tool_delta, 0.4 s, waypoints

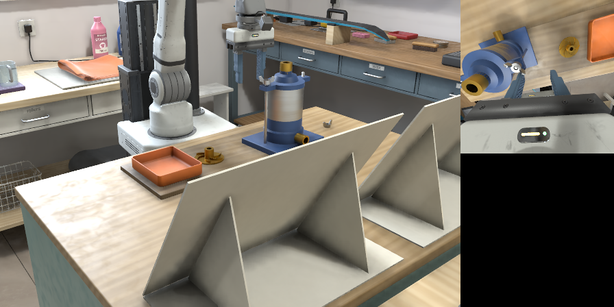R 48 323 1250, 0 100 0, -89 0 -46, 50. Camera 532, 0 39 92, 100 0 0

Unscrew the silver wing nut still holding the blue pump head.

R544493500500500500499
